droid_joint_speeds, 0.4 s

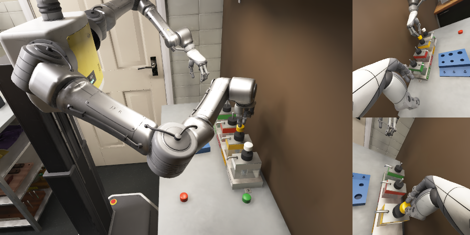R joints 56 37 -58 95 64 -57 2, 685 -42 1066, 0 0 -100, 50 87 0, 9, tips 16 36 135, 26 61 136, 7 61 136, -11 43 72. L joints 76 89 -105 124 70 -19 15, 551 345 1099, 0 0 -100, -70 71 0, 52, tips 13 -16 134, 25 -85 136, 7 -85 135, -11 -44 71. Torso joints 922. Base. Camera 431 -769 1615, -1 82 -57, 100 -3 -7

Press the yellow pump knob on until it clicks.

[-0.01, -0.01, -0.01, -0.01, -0.01, 0.01, -0.01, 1.00, 0.001, 0.009, -0.001, 0.000, -0.003, -0.003, 0.000, -0.003, -0.003, 0.003, -0.001, 0.001, 0.00, 0.00, 0.00, 0.00, 0.00, 0.00, 0.00, 0.50, 0.000, 0.000, 0.000, 0.000, 0.000, 0.000, 0.000, 0.000, 0.000, 0.000, 0.000, 0.000, 0.000, 0.000, 0.000, 0.000]
